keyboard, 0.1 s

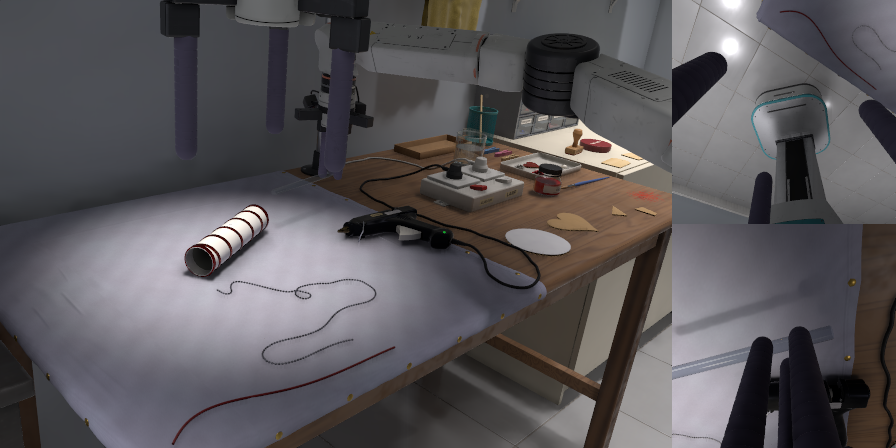R 22 392 1232, 0 100 0, 12 0 99, 17. L -46 146 530, 0 100 0, 3 0 100, 116. Camera 475, 3 38 93, 100 -8 0

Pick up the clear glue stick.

R> a4 r1 s20 q2 x17 L> a1
